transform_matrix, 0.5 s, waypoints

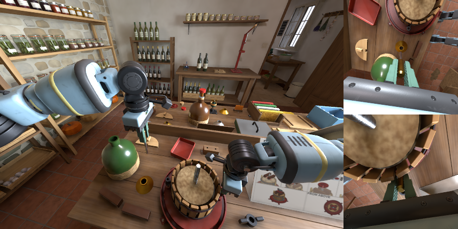R 378 -208 138, 0 0 -100, 93 -38 0, 15. L 459 98 341, 0 0 -100, -98 19 0, 15. Base. Camera 169 0 635, 83 0 -56, 0 -100 0
right matrix: 0.376 0.927 0.001 0.378 0.927 -0.376 -0.004 -0.208 -0.003 0.002 -1.000 0.138; gripper: 0.015
left matrix: -0.190 -0.982 0.002 0.459 -0.982 0.190 -0.002 0.098 0.001 -0.003 -1.000 0.341; gripper: 0.015
base: 0.000 0.000 0.000

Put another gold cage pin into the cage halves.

right matrix: 0.376 0.927 0.001 0.378 0.927 -0.376 -0.004 -0.208 -0.003 0.002 -1.000 0.140; gripper: 0.031
left matrix: -0.188 -0.982 0.005 0.450 -0.982 0.188 -0.002 0.082 0.001 -0.005 -1.000 0.321; gripper: 0.000
